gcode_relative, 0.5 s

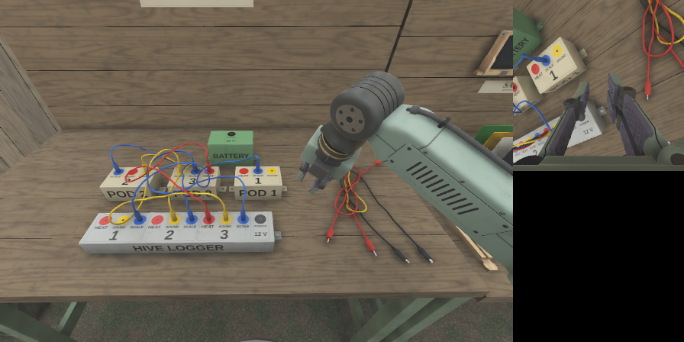R 626 -124 153, 42 9 -91, -48 -83 -30, 26. Base. Head 0 40. Camera 241 0 501, 77 0 -64, 0 -100 0

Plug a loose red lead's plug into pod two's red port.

G91 G1 X-24.6 Y-59.9 Z-34.4 A0.5 B26.1 C2.4 S26.2
M100 (base) 0.3 0.1 0.0
